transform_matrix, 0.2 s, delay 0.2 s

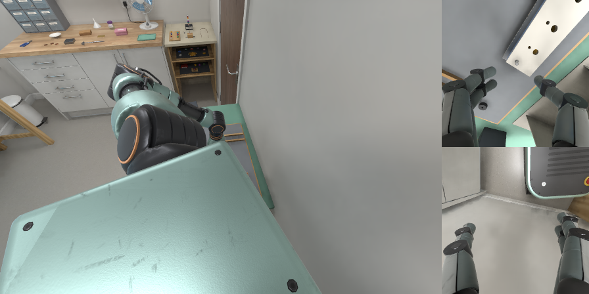R 185 -265 627, 3 -4 -100, 2 100 -4, 126, tips 0 -75 146, 12 74 147, -12 74 147. L 268 520 955, -2 5 -100, -97 -24 0, 60, tips 0 39 145, 12 -38 146, -12 -38 146. Base. Head 65 54. Camera 84 68 1682, 25 53 -81, 90 -43 0
right matrix: -0.999 0.021 0.031 0.185 0.019 0.999 -0.037 -0.265 -0.032 -0.036 -0.999 0.627; gripper: 0.126; thumb: 0.000 -0.075 0.146; index: 0.012 0.074 0.147; middle: -0.012 0.074 0.147
left matrix: 0.243 -0.970 -0.016 0.268 -0.968 -0.243 0.054 0.520 -0.056 0.003 -0.998 0.955; gripper: 0.060; thumb: 0.000 0.039 0.145; index: 0.012 -0.038 0.146; middle: -0.012 -0.038 0.146
base: 0.000 0.000 0.000
head: 1.129 0.943

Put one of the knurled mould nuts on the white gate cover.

right matrix: -0.999 0.021 0.032 0.184 0.019 0.999 -0.036 -0.265 -0.032 -0.036 -0.999 0.628
left matrix: 0.833 -0.553 -0.028 0.290 -0.552 -0.834 0.017 0.586 -0.032 0.001 -0.999 0.955; gripper: 0.061
